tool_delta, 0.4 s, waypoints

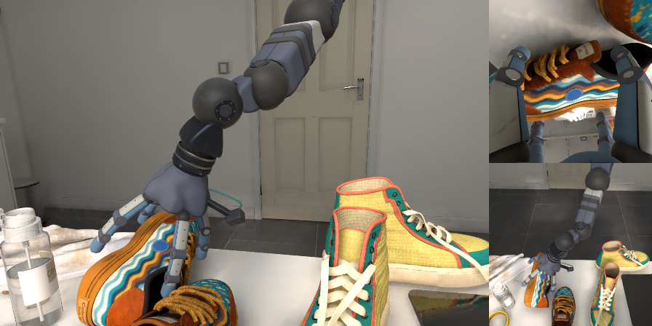R -152 249 491, -45 89 6, -78 -37 -50, 150, tips 0 -86 147, 86 0 147, 0 86 147, -86 0 147. Base. Camera 1073, -1 23 97, 100 4 0

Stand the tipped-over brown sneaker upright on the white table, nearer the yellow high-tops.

R500500501500500500496t500505500i495500500m500495500r505500500 B500500500
